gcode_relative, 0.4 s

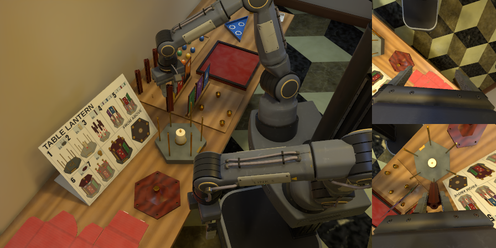R 445 -302 1056, 0 1 -100, 95 31 0, 31. L 435 222 1124, 0 0 -100, 0 100 0, 110. Base. Camera 556 573 1987, -12 -60 -79, -98 20 0

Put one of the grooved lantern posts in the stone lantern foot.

T1 G91 G1 X0.0 Y0.4 Z-77.2 A0.0 B0.0 C0.0 S0.0
